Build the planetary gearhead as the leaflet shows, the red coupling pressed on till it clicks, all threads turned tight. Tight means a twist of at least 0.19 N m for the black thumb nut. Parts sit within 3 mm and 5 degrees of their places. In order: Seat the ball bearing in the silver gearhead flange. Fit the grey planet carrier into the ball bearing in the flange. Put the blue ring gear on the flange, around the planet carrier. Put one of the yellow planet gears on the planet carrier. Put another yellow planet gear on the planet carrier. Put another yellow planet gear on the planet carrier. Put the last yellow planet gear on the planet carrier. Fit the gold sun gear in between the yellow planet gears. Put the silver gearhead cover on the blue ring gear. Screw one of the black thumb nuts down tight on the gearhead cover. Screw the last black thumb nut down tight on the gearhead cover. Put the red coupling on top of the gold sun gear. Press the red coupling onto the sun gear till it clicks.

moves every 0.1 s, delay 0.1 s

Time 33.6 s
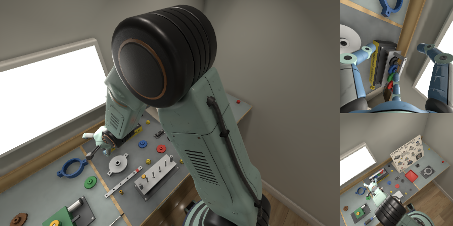C546 R423640341441572536468437571101t500441647i551529646m449529647e500521295 E457546

R444501478492497501500
R448505480487497491500
R453510483483498480500
R462515487484499473500
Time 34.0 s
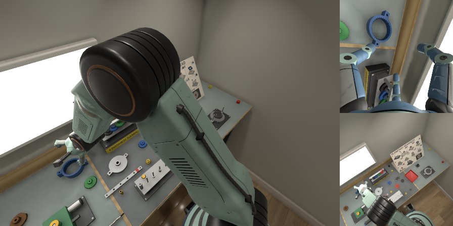C546 R399642331442578524463449578101t500441647i551529646m449529647e489528295 E457546

R469521488486499471500
R477529491489499470500
R484535494492500472500
R491532497496501481500
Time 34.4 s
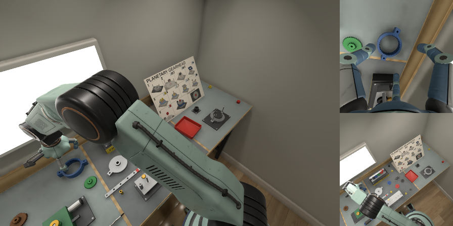C546 R386651325481598505448486585101t500441647i551529646m449529647e470548297 E457546

R497523499498500492500
R500514500499500497500
R500509501
R499505500500500500500
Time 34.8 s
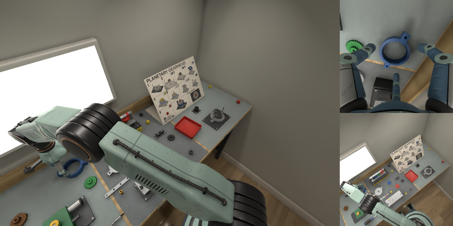C546 R384662324500600500448500585101t500441647i551529646m449529647e460566299 E457546

hold
hold
hold
R502505501
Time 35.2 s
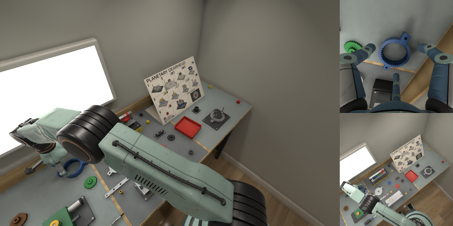C546 R384664324500600500448500585101t500441647i551529646m449529647e460567299 E457546

R504512502
R504515502
R503515501
R501514500
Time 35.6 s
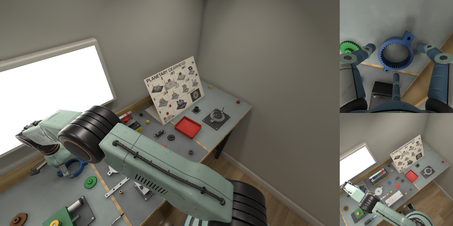C546 R386669325500600500448500585101t500441647i551529646m449529647e460568299 E457546

R500513500
R500507500
R500502500
hold
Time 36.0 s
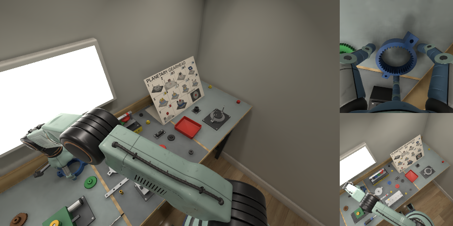C546 R386673325500600500448500585101t500441647i551529646m449529647e459570300 E457546

Rt500507500i495497500m504498500
hold
Ri495497500
Rt500501500i495497500m504498500
Ri495497500m504498500
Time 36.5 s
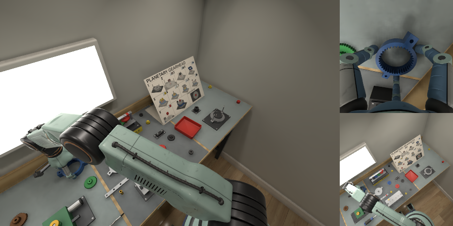C546 R386673325500600500448500585090t500448647i546526646m452527647e459570300 E457546

Rt500501500i495498500m504498500
Rt500504500i500500501m504498500
Rt500505500m500500499
Rt500503500i495497500m504498500
Rt500511499i482490497m516491498
Rt500520496i471484492m527484494
Rt500523496i469483491m530483492
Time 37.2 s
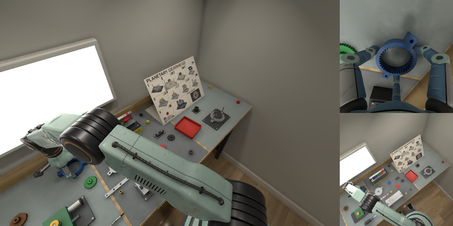C546 R386673325500600500448500585083t500450647i543524647m456525647e459570300 E457546

hold
Rt500522496
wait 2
R500486500500500501500
R501472500501500504500
R502461500503499514500
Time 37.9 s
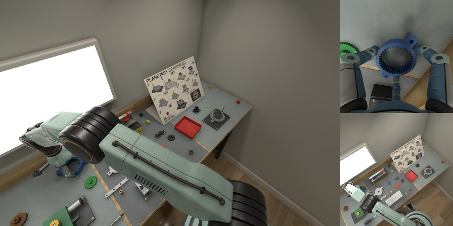C546 R386669325499600500448499585082t500451646i542524647m457525647e460569300 E457546

R505456501505499524500
R508457501508500529500
R509462501511500530500
R512463502513500530500
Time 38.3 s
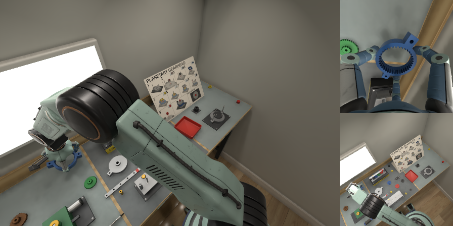C546 R387651325463592510452472583082t500451646i542524647m457525647e473544297 E457546

R517462505514500528500
R526460509511500518500
R535461514508501508500
R544473519507502501500m531485492
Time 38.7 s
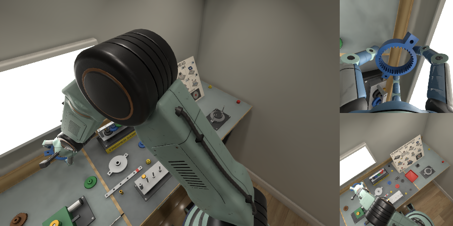C546 R396634329435571525467443575082t500451646i542524647m456525647e490527293 E457546

R551486523507502497500
R553496523506502494500
R554499524506502493500
R554500525507502493500
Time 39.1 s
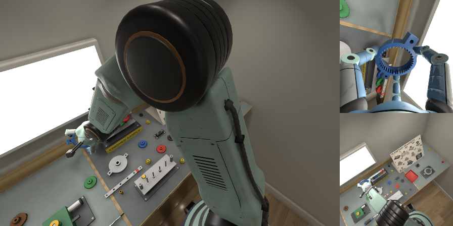C546 R418628338438571533466438570082t500451646i542524647m457525647e505518291 E457546

R555501525507503492500
R555501524507503492500
R555501525507503492500
R555501525507503491500
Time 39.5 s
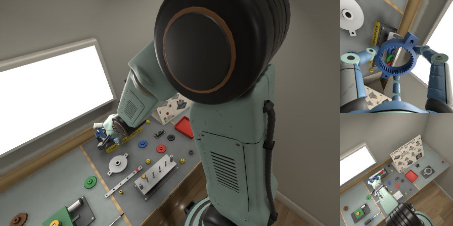C546 R442628349447573543462434565082t500451646i542524647m457525647e515513289 E457546

R556500525507503490500
R555500525506503490500
R556501525506503489500
R555500525507503489500
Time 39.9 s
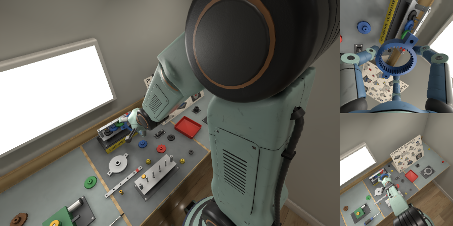C546 R466628359458575552455433559082t500451646i542524647m457525647e523511286 E457546

R556500525506504489500
R556500525505504488500
R557501525505504487500
R556500526505504488500
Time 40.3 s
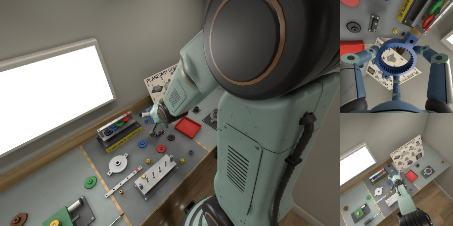C546 R490628369473575560446436556082t500451646i542524647m457525647e527510285 E457546

R556500526504503488500
R556500525503503487500
R557500525503504487500
R556500525503504488500
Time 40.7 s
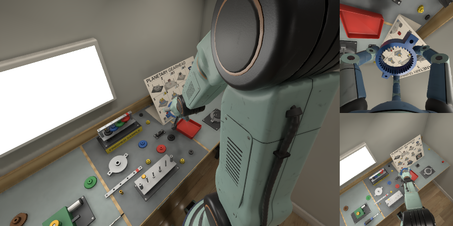C546 R514628380489575565438443554082t500451646i542524647m457525647e529510288 E457546

R558500526502504488500
R557500525501503488500
R556500525501503489500
R557500525500504489500
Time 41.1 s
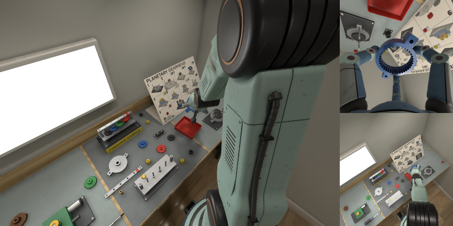C546 R539628390504574567431453555082t500451646i542524647m457525647e531512295 E457546

R555501524496503490500
R554503524485503492500
R550505524474503495500
R544509521469503499500
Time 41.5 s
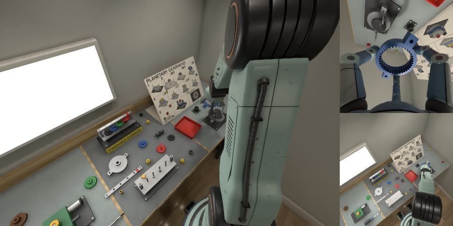C546 R561629400516582555428471564082t500451646i542524647m457525647e536515304 E457546

R536515518468502504500
R528525514470501509500
R521532510475500513500i470485491
R512530506483499511500
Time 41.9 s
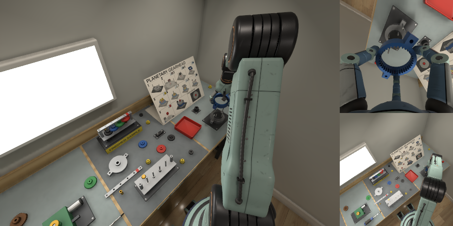C546 R576638406508599512431497572082t500451646i542524647m457525647e546528325 E457546

R504523503492499505500
R501514500
R500508500500500500500
R500504500
